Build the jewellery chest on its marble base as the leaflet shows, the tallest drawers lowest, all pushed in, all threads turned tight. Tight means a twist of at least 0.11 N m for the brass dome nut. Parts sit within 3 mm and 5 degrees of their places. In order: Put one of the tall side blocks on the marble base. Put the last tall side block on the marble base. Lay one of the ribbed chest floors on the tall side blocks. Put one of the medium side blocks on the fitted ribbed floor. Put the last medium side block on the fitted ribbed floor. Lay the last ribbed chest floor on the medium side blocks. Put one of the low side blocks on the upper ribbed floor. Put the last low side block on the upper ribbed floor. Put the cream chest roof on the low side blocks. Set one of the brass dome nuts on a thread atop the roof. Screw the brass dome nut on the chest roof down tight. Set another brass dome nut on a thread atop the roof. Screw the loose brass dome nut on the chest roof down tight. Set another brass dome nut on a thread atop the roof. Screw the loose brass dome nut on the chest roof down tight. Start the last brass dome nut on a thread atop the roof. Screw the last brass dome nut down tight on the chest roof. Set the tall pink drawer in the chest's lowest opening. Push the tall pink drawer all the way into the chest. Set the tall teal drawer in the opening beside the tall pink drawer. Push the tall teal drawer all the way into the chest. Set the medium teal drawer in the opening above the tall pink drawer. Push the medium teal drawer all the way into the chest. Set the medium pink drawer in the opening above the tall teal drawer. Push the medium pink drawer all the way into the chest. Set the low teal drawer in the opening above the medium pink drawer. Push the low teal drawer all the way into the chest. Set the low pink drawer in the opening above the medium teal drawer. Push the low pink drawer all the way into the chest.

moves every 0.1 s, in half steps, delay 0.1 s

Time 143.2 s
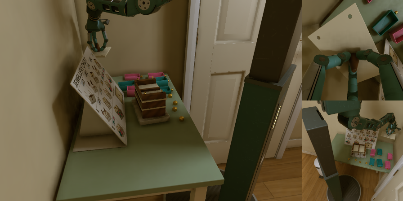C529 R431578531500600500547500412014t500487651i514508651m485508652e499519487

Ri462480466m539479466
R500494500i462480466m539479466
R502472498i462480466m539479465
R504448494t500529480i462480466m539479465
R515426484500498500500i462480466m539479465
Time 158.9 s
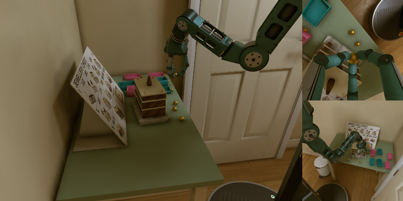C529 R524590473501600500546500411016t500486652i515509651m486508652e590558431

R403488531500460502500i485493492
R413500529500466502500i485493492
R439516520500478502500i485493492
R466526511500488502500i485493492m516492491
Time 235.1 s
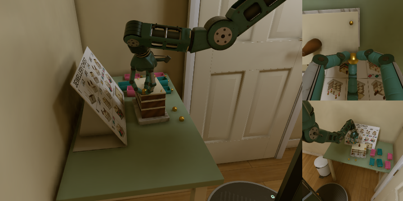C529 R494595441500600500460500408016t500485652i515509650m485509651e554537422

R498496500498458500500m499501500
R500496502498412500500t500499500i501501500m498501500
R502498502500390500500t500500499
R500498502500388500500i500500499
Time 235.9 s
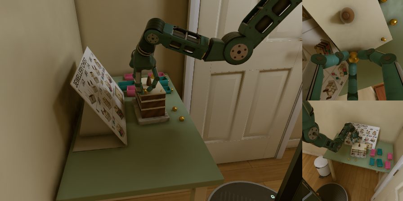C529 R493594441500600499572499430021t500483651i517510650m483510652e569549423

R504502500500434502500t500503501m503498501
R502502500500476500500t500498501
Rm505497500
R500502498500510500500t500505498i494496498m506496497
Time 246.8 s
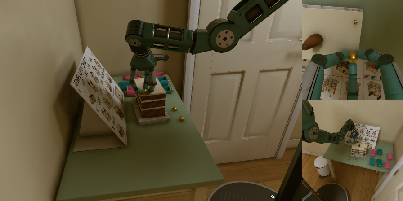C529 R494594441500600500487500401021t500482653i517510652m483510652e558540421

R498502500500388500500
R498502498500388500500t500498500
R502502498500388502500t500498500i501500501
R504504498500396502500t500504500i500500501m502499500
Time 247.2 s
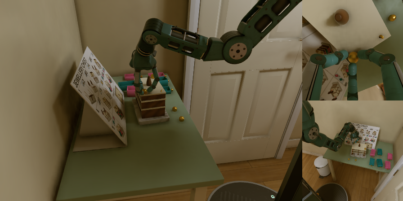C529 R494594441501600500564499423024t500480653i518510651m482511652e569549423

R504504500500434502500t500505500i498499501m504498500
Rt500506500i497498501m504498500
Rt500500499i496498500m504497500
Ri495497500m500500499
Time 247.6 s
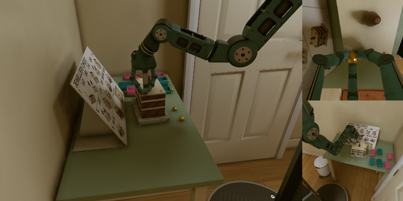C529 R494595441500600500593500463021t500482653i517510652m484509653e574552425

Rt500504498i497498498m503498498
Rt500510496i492495495m509495495
R500500500500508500500t500513495i489493493m512493494
R498498502500546498500m512493494
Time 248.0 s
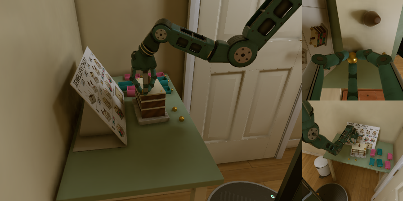C529 R494595441500600500593500463018t500483652i515508652m485509652e574552425

R496496502500586498500t500511496i490494495
R498496502500608500500i489493495m512492494
R500496502502612500500t500512495i487492493m514491493
R500496502502612500500t500513493i485491491m515490491
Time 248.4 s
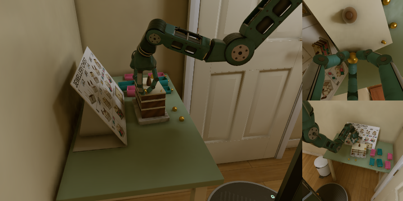C529 R494595441501600499562499422016t500484653i514508652m485509652e569549423

R502496502502612500500t500514493i485491491m516490491
R500498500500612500500m516490490
R498498500500604500500t500510495i489493494m512492493
R500498500502566500500t500504498i496498498m504497498
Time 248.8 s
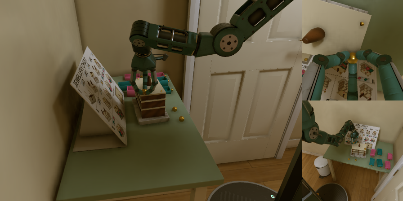C529 R494595441500600499484499401016t500484653i514508652m485508652e558540421

R500498500500518500500t500499500i501500500m499500500
R500496502498458500500t500499500m499501500
R500496504498412500500t500499500i501501500m498501500
R502496502500392500500t500498500i501501500m498501500
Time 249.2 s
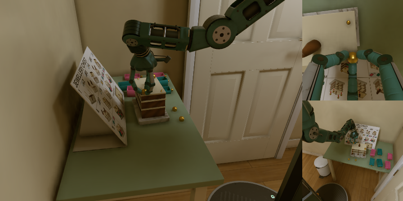C529 R494595441500600499468499405020t500483653i516509653m484509652e555537422

R500498502502386500500t500496500i502501499m497502500
R498500500500386500500t500497500i502501499
R498502500500388500500t500498500i501501500m499501500
R500504498500388502500
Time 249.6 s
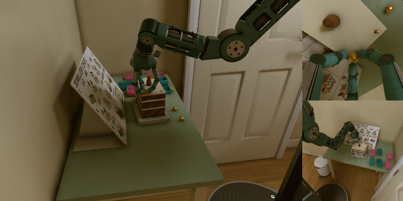C529 R494594441501600499547499412025t500479653i518510652m481511652e566547422

R504504498500396502500t500504499i499499500m502499500
R504502500500434502500t500506499i496498500m504498500
R502502500t500506500m504498500
Rt500499500i496498500m504497500
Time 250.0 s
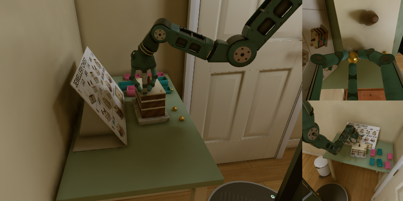C529 R494595441500600500592500462022t500482652i517510652m482510652e574552425

R500502500500510498500t500499500i496498500m500500499
R500500502500546498500t500506497i494497497m506497497
R498496502500586500500t500511496i489494494m512493494
R498496502500608500500t500513494i486492491m516491491
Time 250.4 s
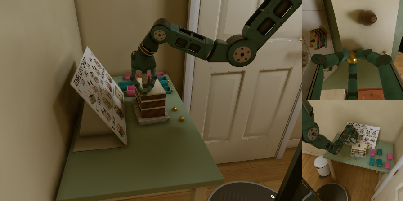C529 R494595441501600500587499451019t500482652i515508653m484509652e573551425

R498496502500612500500t500513494i485491491m517490491
R500496502502612500500
R500496502502612500500
R500496500502612500500
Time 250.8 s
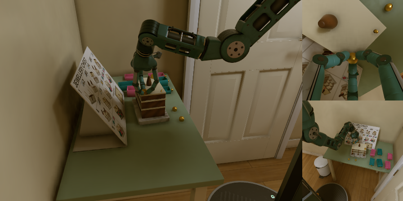C529 R494595441500600499526499403016t500484652i514508652m485509652e564546422

R498498500500604500500t500509496i489494494m513493494
R498498500500566498500t500503499i496498498m504498498
R500498500500518498500t500499500i501500500m499500500
R500496502500460500500t500499500m499501500
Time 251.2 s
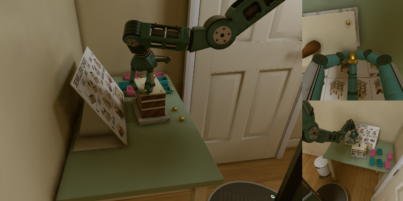C529 R494595441500600500458500409017t500484652i514508652m485509652e553535422

R500496504498412500500t500498500i501501500m498501500
R500496502500392500500t500498499i501501499
R500498502500388500500t500497499i501501499m497501500
R498500500500388500500t500498500m499501500
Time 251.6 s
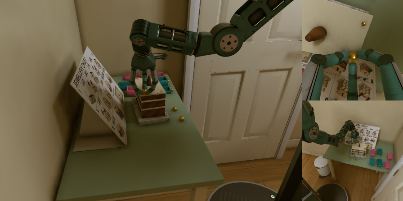C529 R494594441500600499508499400022t500481652i517510652m483510652e561543421

R498502500500388500500
R502504500500388500500t500499500
R504504498500394502500t500502500i499499501m502499500
R504502500500434502500t500505500i497498501m504498500
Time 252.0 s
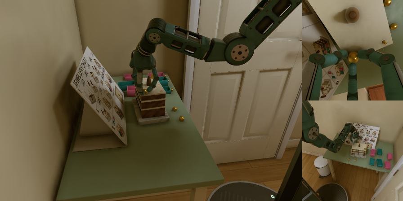C529 R494594441501600499578499438025t500479652i518510652m482511652e571550424

Rt500504500m504498500
Rt500505500i495497500m504498500
R500502500500508500500t500499500i495497500m500500499
R498500500500546500500t500503498i495497497m505497497
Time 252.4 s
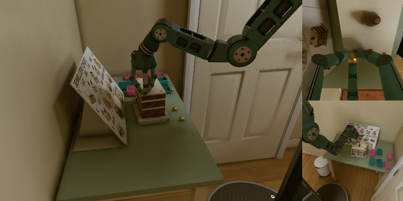C529 R494595441500600500593500463019t500482653i515509653m484509653e574552425

R498498502500588498500t500508496i490494494m511493494
R496496502500608500500t500514494i485491490m517490491
R498496502502612500500t500513494m517490491
R500496502502612500500i485491490
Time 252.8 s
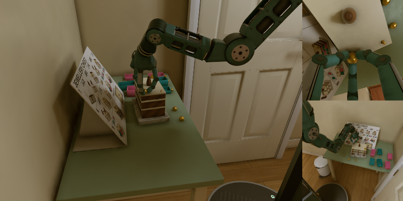C529 R494595441501600499570499428017t500483652i514508653m485509652e569549423

R500496502502614500500
R500496500502614500500
R498498500502606498500t500509496i488493494m512493494
R498498500500568498500t500503498i496498498m504497498
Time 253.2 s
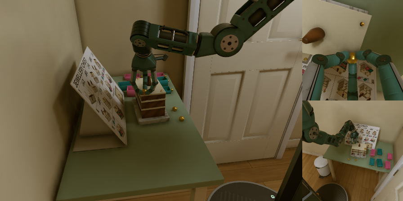C529 R494595441499600499485499401016t500484652i513508652m485509652e558540421

R500496500500518500500t500499500i501500500m499500500
R500496502500458500500t500499500m499501500
R500494504500412498500t500499500i501501500m498501500
R500496504500392498500t500498500i501501499m498501500
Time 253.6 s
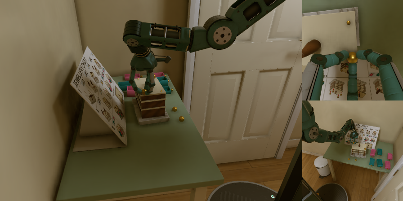C529 R494595441499600500469500405020t500482652i516509653m484509652e555537421

R500498502500388500500t500497500m498501500
R500500500500388500500t500498500i501500499
R498502500500388500500
R500504500500388500500
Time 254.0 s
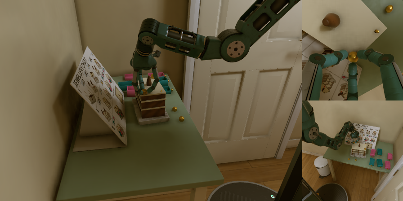C529 R494594441500600500538499408024t500480652i517510652m482510652e567547422

R504504498500396502500t500502500i498499500m502499500
R504502500500436502500t500505500i497498500m504498500
R502502500500476500500
Rt500505500i496498500m504498500
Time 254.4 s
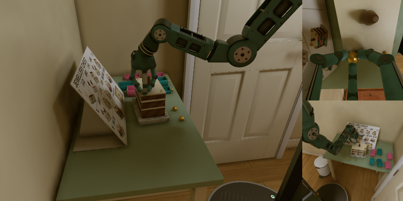C529 R494595441500600500592500462021t500481652i516509652m483510652e574552425

Rt500501499i499500499m501499499
Rt500506497i493496496m507496496
Rt500511495i487493493m513492493
R500500500500508500500t500514493i484491491m516491491
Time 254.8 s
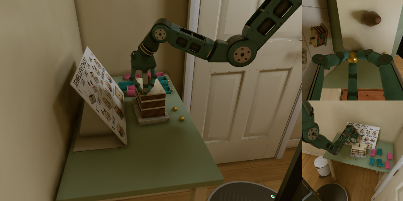C529 R494595441500600500593500463018t500483652i515509652m485509652e574552425

R500498502500546500500
R498496502500588500500
R498496502500608500500t500512494i486492492
R500496502502612502500
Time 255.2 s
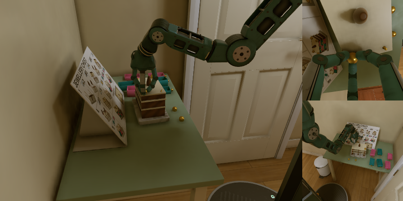C529 R494595441501600499583499444016t500484652i514508651m485509652e571550424

R500496502502612502500
R500496502500614500500
R500498500500612500500
R500500500500604498500t500509496i489494495m512493494
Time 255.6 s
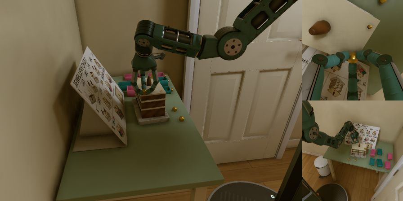C529 R494595441499600499505499400016t500484652i514508651m485509652e561543421

R500498500500566498500t500503498i496498498m504498498
R500498500500518500500t500499500i501500500m499500500
R500498502500458500500t500499500m499501500
R500496502500412500500t500498500i501501500m499501500
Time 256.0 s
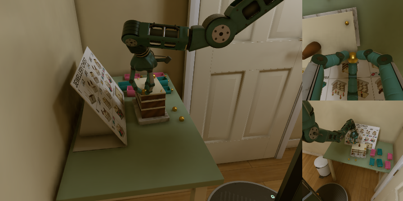C529 R494595441500600500458500409019t500483652i515509652m484509652e553535422

R500496502500392500500t500498500i501501499m498501500
R500498502500388500500t500498500
R498502502500388500500
R498502500500390500500t500498500
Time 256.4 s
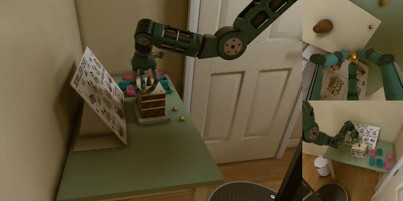C529 R494594441500600500528500404023t500481652i517510651m483510652e564545422

R502502498500390500500i501500501
R504504498500396500500t500503500i500500501m502499500
R504504500500434502500t500505500i498499501m504498500
R502502500500476502500i497498500
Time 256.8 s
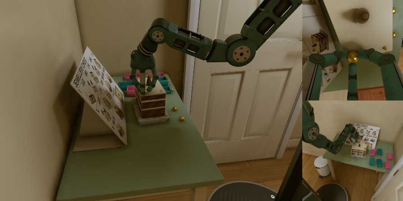C529 R494594441501600500588499453024t500480652i518510652m482510652e573551425

Ri496498500m499500500
R500500500500508498500t500499500i496498500m499500500
R500500502500546498500t500503499i497499499m504498499
R498498502500588500500t500507497i493496496m509495496
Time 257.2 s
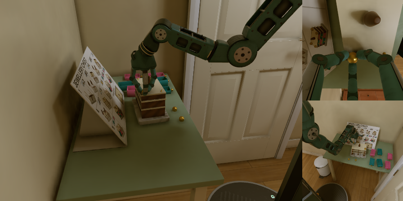C529 R494595441500600500592500461020t500482653i515509653m483510653e574552425

R498498502500608500500t500509496i491495495m512493495
R498498500500612500500t500510495i490494494m513492493
R500498500502612500500i489493493m515491492
R502496500502612500500t500510495i487492492m516491491
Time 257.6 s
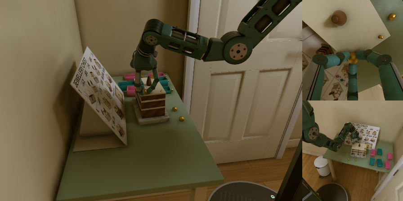C529 R494595441500600499544499410017t500485652i514508652m484509653e567547422

R500498498500614500500t500511495i486492492m518490490
R498500498500606500500t500509496i489494494m513492493
R498498498500566500500t500503499i496498498m504497498
R498498498500518500500t500499500i501500500m499500500
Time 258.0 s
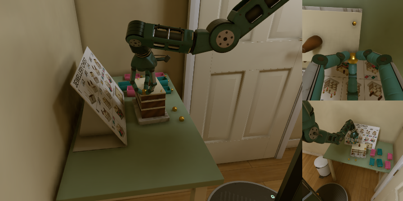C529 R494595441500600500466500406016t500485652i514508651m485509652e555537422

R498496500500458500500t500499500i501501500m499501500
R498496502498412500500t500498500i501501500m498501500
R500498502500392500500t500498500i501501500m498501500
R500498502500388500500t500498499i501501499m498501500
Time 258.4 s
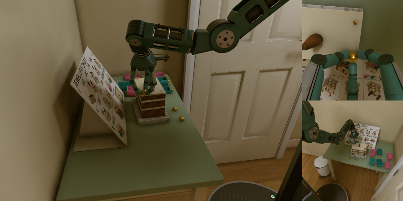C529 R494594441500600499487499401021t500482652i516510652m483510653e558540421

R498500500500388500500
R498502502500388500500t500499500i501500500
R502504500500388500500t500499501
R504504498500396502500
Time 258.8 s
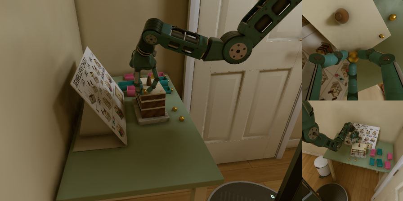C529 R494594441501600499564499423024t500480651i518510651m481511653e569549423

R504502498500434502500t500499501i501500501
R502500500t500499500
R500500500500496500500
hold
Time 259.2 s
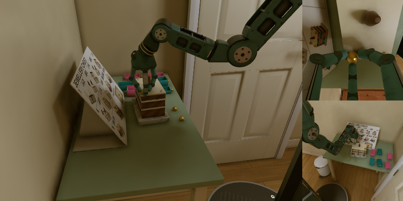C529 R494595441500600500593500464026t500479653i519511652m481511653e574552425

R500500500
Rt500499500i501500500
R500502500500502500500
R500504500t500503500i497498500m503498500
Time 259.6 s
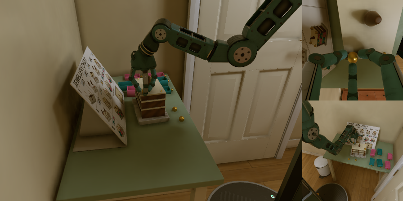C529 R494595441500600500593500464027t500478652i519511653m481511653e574552425

Rt500505500i495497500m505497500
Rt500505500
Rt500505500i495497500m505497500
Rt500501500i498499499m502499499
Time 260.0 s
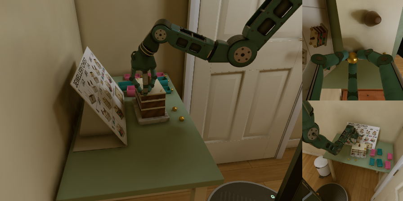C529 R494595441500600500593500463020t500482653i516509653m484509653e574552425

R500502500t500508496i489494494m511494494
Rt500515492i481489488m520489487
Rt500519489i476486483m524486483
Rt500518490i477486485
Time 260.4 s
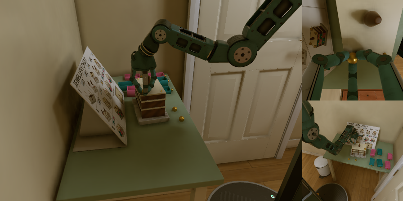C529 R494595441500600500593500463015t500484652i514508652m486508652e574552425

hold
R500498500500506500500t500517491
R500498500500538500500
R498498502500570500500
R498498502500586500500
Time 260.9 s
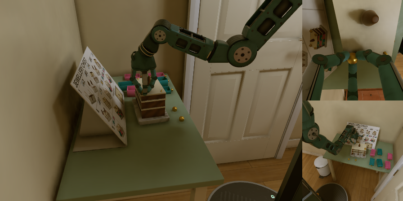C529 R494595441500600500588500453015t500484652i514508652m486508652e573552425

R498498502500588500500
R498498504500590500500
R500498502502590500500
R500498502502592500500
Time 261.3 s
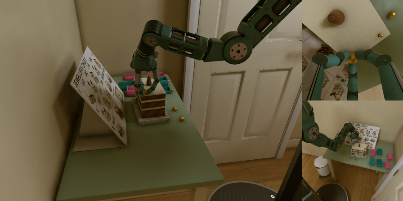C529 R494595441500600499544499410015t500484652i514508652m486508652e567548422

R500498504500590500500
R500498502500590500500
R500500502500586498500
R500500502500554498500
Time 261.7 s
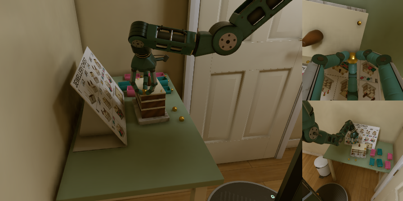C529 R494595440499600500479500402015t500484652i514508652m486508652e557539421

R500500502500522500500
hold
hold
R502498502t500514493i483490490m517490490
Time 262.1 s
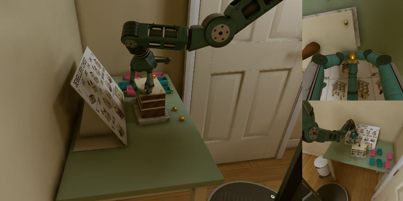C529 R494595440500600501456500410015t500484652i514508652m487508652e552534422

R502496502498492500500t500505498i494496497m506496497
R502494502498454500500t500499500i501500500m499500500
R502492504500412500500t500499500
R502492504500392502500t500498499i501500499m499501499
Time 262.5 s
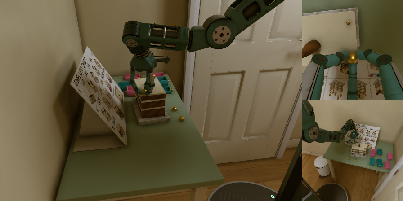C529 R494595441500600500469500405018t500483652i515509652m485508652e555537422

R500496502500388500500t500498499i501500499m499500499
R498500500500388500500t500497500i502501499m499501499
R498504498500388500500
R502504498500388500500m499501500
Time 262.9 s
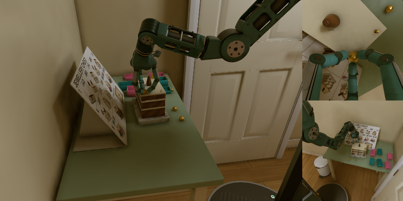C529 R494594441501600500547499412022t500481651i517510652m483510652e567547422

R504504498500396502500t500499501i501501501m498501501
R504504500500434502500t500499501
R502504500t500502501i499500501m501499501
Rt500505500i496498500m504498500
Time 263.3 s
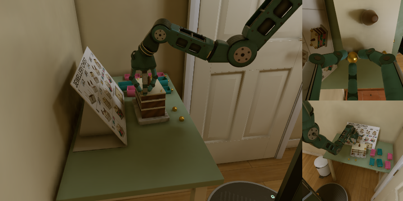C529 R494595441500600500592500462026t500479652i519511652m482510652e574552425

Rt500506500i496497500
R500502500t500506500i495497500m505497500
Rt500501500i499500500m501500500
Rt500508496i490494495m509495495
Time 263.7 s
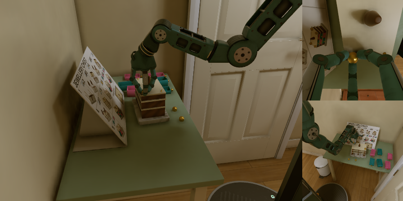C529 R494595441500600500593500463019t500483653i516509653m485509653e574552425

Rt500515491i482489488m518490488
Rt500520488i476486484m524486484
Rt500519489i477487485m523487485
hold
